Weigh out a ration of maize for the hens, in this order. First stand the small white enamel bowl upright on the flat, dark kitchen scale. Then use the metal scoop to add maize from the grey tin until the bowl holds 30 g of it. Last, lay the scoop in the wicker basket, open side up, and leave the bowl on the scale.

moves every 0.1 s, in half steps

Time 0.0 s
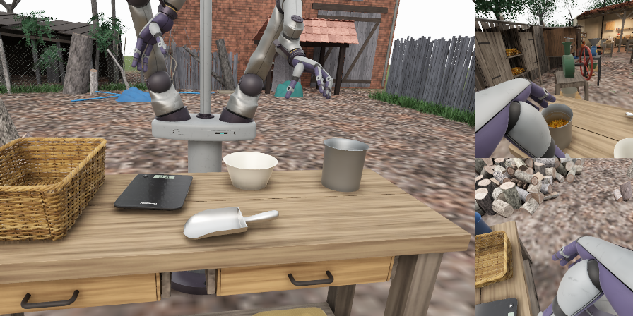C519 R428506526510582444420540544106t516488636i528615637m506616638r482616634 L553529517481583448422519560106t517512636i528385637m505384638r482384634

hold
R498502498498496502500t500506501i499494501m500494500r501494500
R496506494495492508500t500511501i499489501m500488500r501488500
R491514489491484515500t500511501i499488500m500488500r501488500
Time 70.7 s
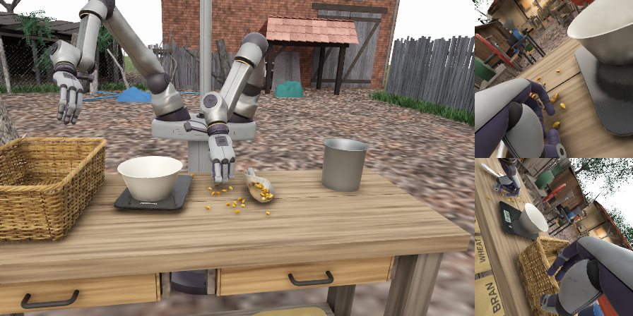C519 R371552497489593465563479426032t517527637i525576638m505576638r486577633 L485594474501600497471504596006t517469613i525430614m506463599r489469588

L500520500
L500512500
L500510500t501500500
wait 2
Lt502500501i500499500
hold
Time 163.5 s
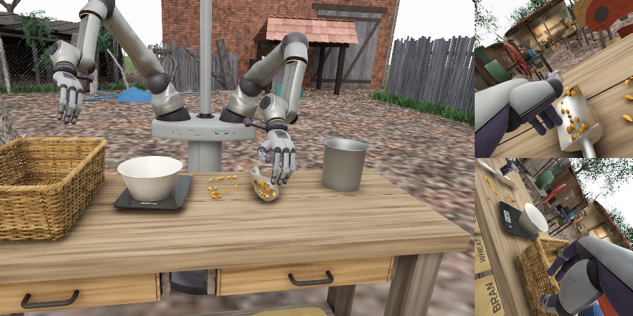C519 R371552497489593465563479426032t517527637i525576638m505576638r486577633 L526586471494596474477524594000t560400574i523440638m506436637r487440634

L500478502
L496466502
L490460503
L488458505
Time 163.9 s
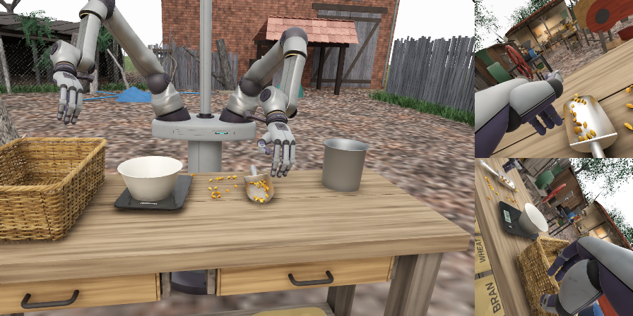C519 R371552497489593465563479426032t517527637i525576638m506576638r486577633 L526579471494596474477524594000t560400574i523440638m506436637r487440634

L490464507
L494478504
hold
hold
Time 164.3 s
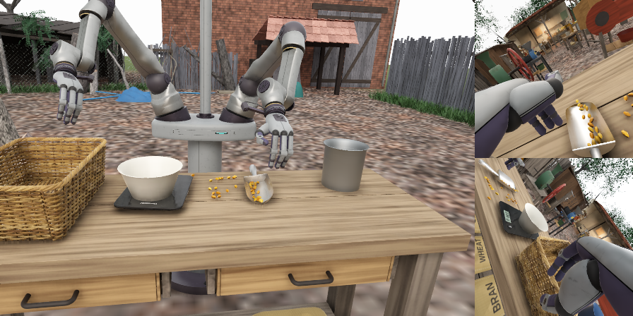C519 R371552497489593465563479426032t517527637i525576638m505576638r486577633 L524574472494596474477524594000t560400574i523440638m506436637r487440634

hold
hold
hold
hold
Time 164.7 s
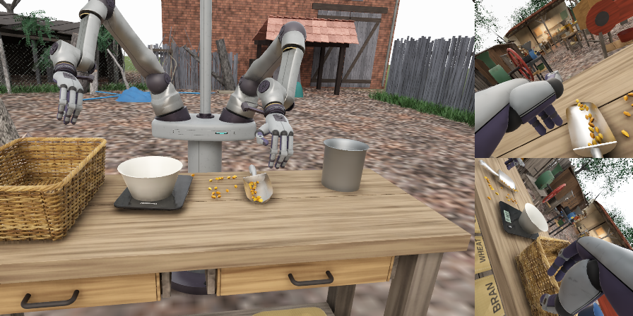C519 R371552497489593465563479426032t517527637i525576638m506576638r486577633 L524574472494596474477524594000t560400574i523440638m505436637r487440634

hold
hold
hold
hold
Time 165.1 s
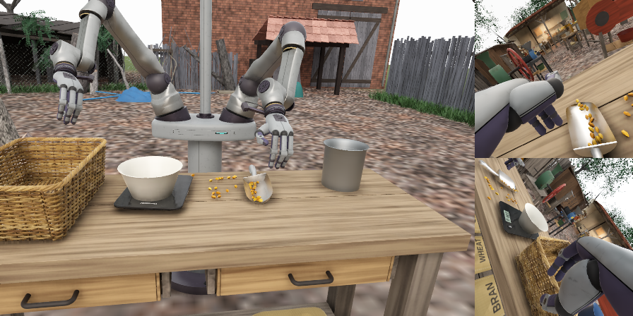C519 R371552497489593465563479426032t517527637i525576638m505576638r486577633 L524574472494596474477524594000t560400574i523440638m505436637r487440634

hold
hold
hold
hold
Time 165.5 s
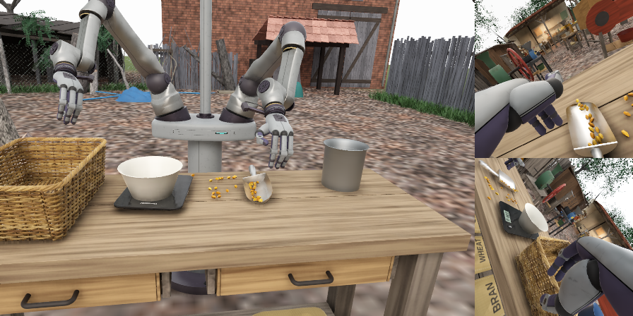C519 R371552497489593465563479426032t517527637i525576638m506576638r486577633 L524574472494596474477524594000t560400574i523440638m506436637r487440634

hold
hold
hold
hold
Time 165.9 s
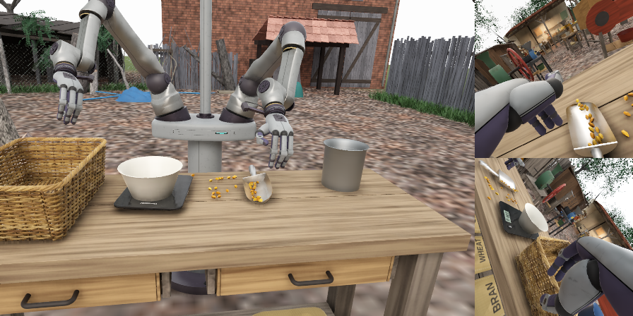C519 R371552497489593465563479426032t517527637i525576638m505576638r486577633 L524574472494596474477524594000t560400574i523440638m506436637r487440634

hold
hold
hold
hold
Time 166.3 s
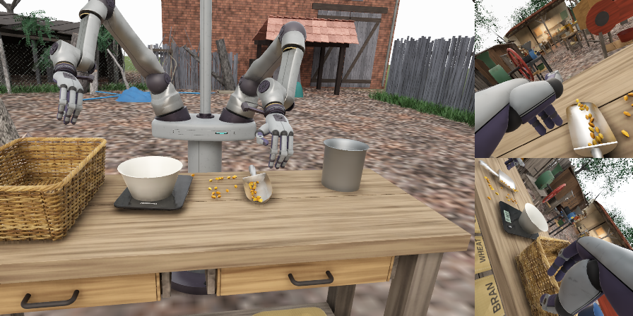C519 R371552497489593465563479426032t517527637i525576638m505576638r486577633 L524574472494596474477524594000t560400574i523440638m506436637r487440634

hold
hold
hold
hold
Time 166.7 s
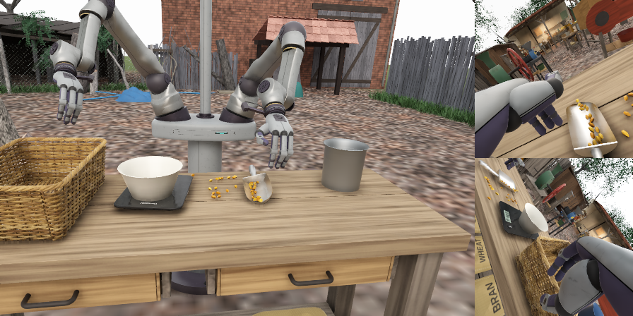C519 R371552497489593465563479426032t517527637i525576638m506576638r486577633 L524574472494596474477524594000t560400574i523440638m506436637r487440634

hold
hold
hold
hold
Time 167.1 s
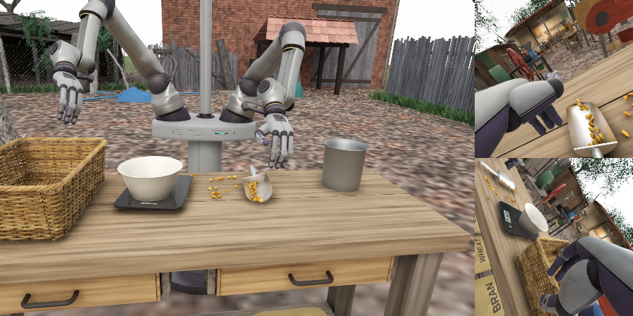C519 R371552497489593465563479426032t517527637i525576638m506576638r486577633 L524574472494596474477524594000t560400574i523440638m505436637r487440634

hold
hold
hold
hold
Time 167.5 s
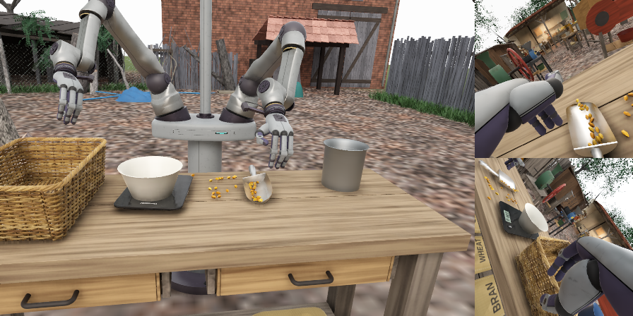C519 R371552497489593465563479426032t517527637i525576638m506576638r486577633 L524574472494596474477524594000t560400574i523440638m506436637r487440634

hold
hold
Lt503501502i500497501
Lt517513515i501484504m500507495r500503498
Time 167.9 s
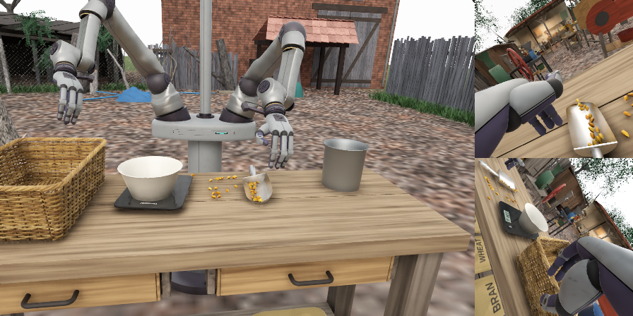C519 R371552497489593465563479426032t517527637i525576638m505576638r486577633 L524574472494596474477524594000t561400575i523439638m506436637r487440634

Lt523541536i503469504m500516488r501514489
Lt501571552i504464501m500524471r501522474
Lt455588547i503465497m500519472r501521465
Lt436569525i502475495m500510480r501515469
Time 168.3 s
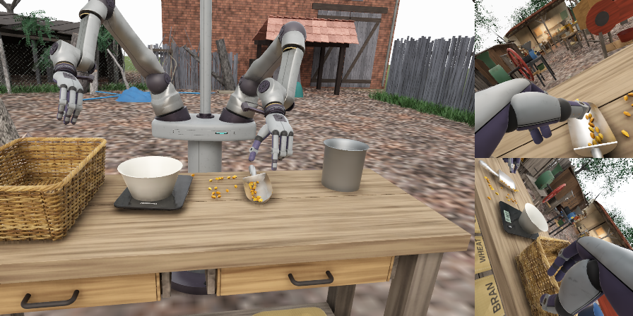C519 R371552497489593465563479426032t517527637i525576638m506576638r486577633 L524574472494596474477524594024t567470631i527399641m506460611r489462608

Lt451535507r500506482
Lt479518497m500501494r500503492
Lt493509497m500501495r500501496
hold
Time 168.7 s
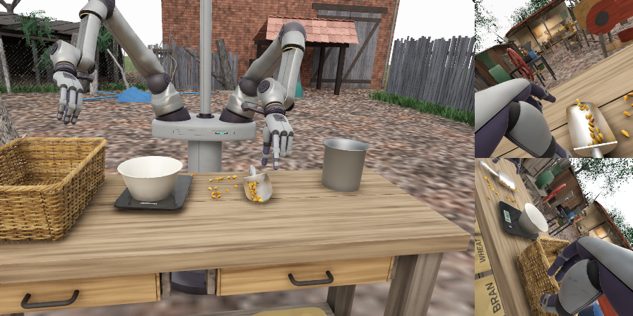C519 R371552497489593465563479426032t517527637i525576638m505576638r486577633 L524574472494596474477524594069t519510637i528385637m505463600r489469590

hold
L500496498502498498500t499492501i500505501
L500492498504498498500t499485501i499511501
L500486496508498497500t500485501i499513501
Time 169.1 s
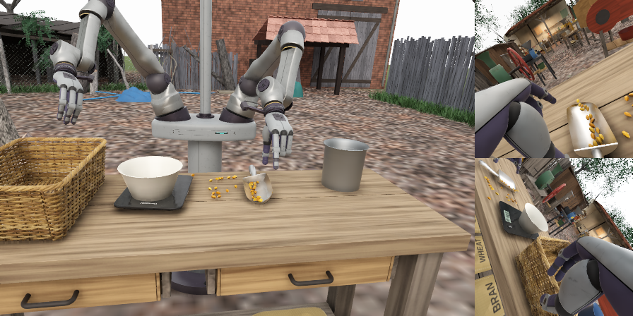C519 R371552497489593465563479426032t517527637i525576638m506576638r486577633 L524573472495597475476523594064t517507636i528389638m505464599r489469588

L500480494510496497500t500489500i499511500
L498476496514494497500t500491494i499510498
L498478500516494499500t500488485i499510492
L496482500516496501500t500487480i499511483
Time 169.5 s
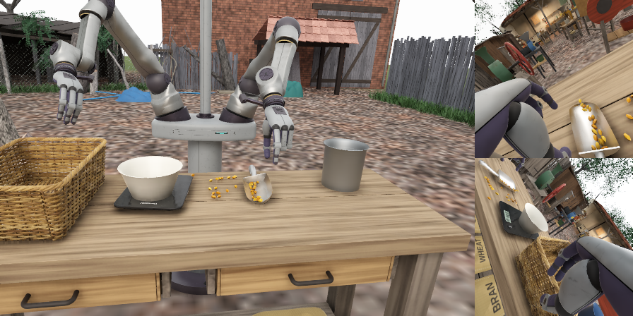C519 R371552497489593465563479426032t517527637i525576638m506576638r486577633 L524569472496599485473513595036t517487631i526406636m505464599r489469588

L496484500516498505500t500490485i499512478
L496484502515500507500t500490490i500511484
L496486504513500511500t500490495i499510492
L496490504511500513500t500489497i499510498
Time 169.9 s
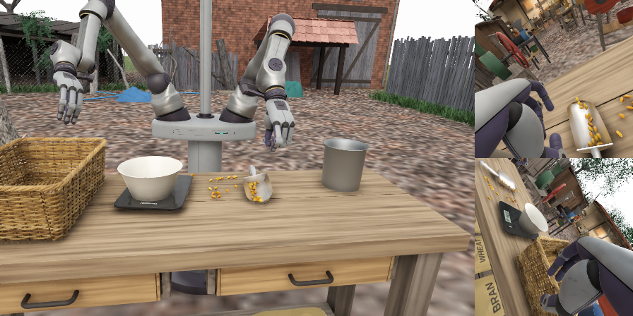C519 R371552497489593465563479426032t517527637i525576638m505576638r486577633 L523565473490599496472501596014t517473614i526421615m505464599r489469588

L496492504509500515500t500489499i499511500
L494494504507500519500t500493500i499509500
L496494506506502522500t500500499i500503498m500500498r500501498
L496496506504502522500t500506500i500502500m500499500r500501500
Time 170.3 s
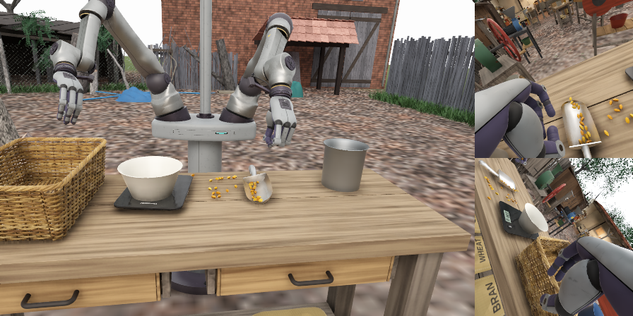C519 R371552497489593465563479426032t517527637i525576638m506576638r486577633 L521564474476597502473492596000t517464613i525432614m506464598r489469588

L496498506502502524500t500501500i500504500m500500501r500500501
L497502508500500524500t500498500m500500501
L497502508496500524500t500496500i500502500r500499500
L494502506494498525500t500498499i500502499m500500499r500500499
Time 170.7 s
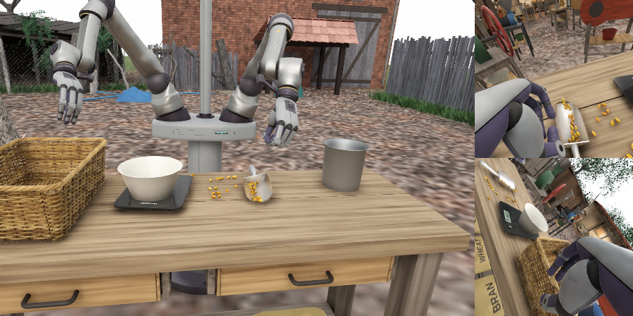C519 R371552497489593465563479426032t517527637i525576638m505576638r486577633 L519563476459591501476488596000t517465613i524436614m505464599r489469589

L492504507492496527500t501493497i500507496m500502496r500501496
L488506505490494523500t500499500i500500501m500500499r500501500
L488508501487488519500t500497499i500502499m500501498r500500499
L486514501485480513500t499501501i500496502m500499502r500499502
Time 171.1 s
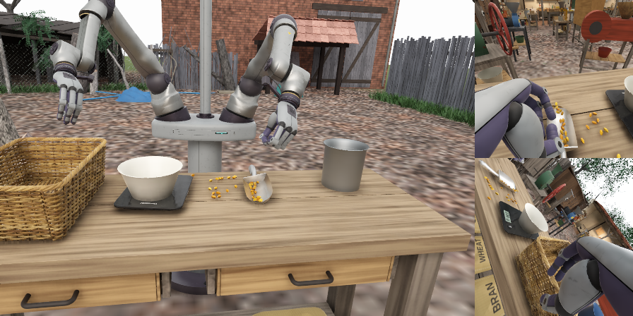C519 R371552497489593465563479426032t517527637i525576638m505576638r486577633 L517564476446584493474491596000t518461612i524439613m505464597r489470587

L486520501481474507500
L480522504478470502500t500502501
L478522504476468496500t500501501
L480516502475466486500
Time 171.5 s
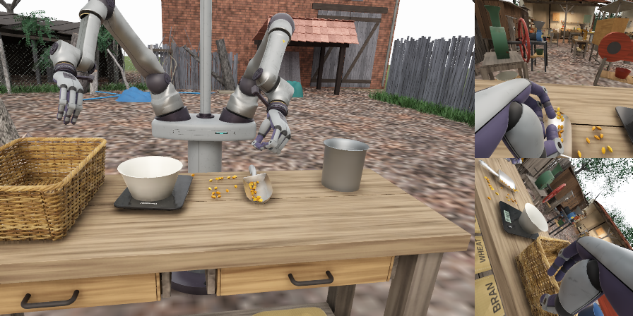C519 R371552497489593465563479426032t517527637i525576638m506576638r486577633 L513568475448578466452507588000t517462612i524436614m505464598r489469588

L484514501476464474500
L488514503483460463500
L490514503491456457500
L490512505499452454500
